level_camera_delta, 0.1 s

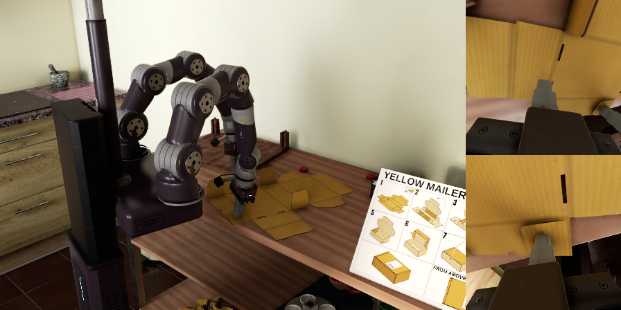R -10 823 1583, -18 97 18, 40 24 -89, 0. L -11 784 1829, 6 97 -24, 43 -24 -87, 0. Base. Camera 845, -1 36 93, 100 3 0

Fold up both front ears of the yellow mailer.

R501505501500500500501 L551501526501500497500 B500500500
